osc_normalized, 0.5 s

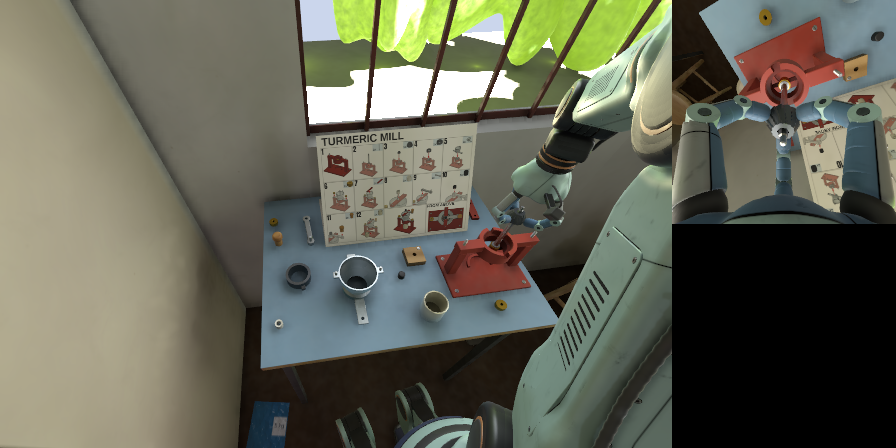R 297 -320 201, 0 -1 -100, 90 44 0, 32, tips 0 -25 132, 21 11 131, -21 12 132. Base. Camera 49 183 676, 60 -23 -77, -35 -94 0

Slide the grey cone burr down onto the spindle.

[0.000, 0.002, -0.271, 0.000, 0.000, 0.000, 0.75, 0.000, 0.000, 0.000, 0.000, 0.000, 0.000, 0.000, 0.000, 0.000, 0.000, 0.000, 0.000]
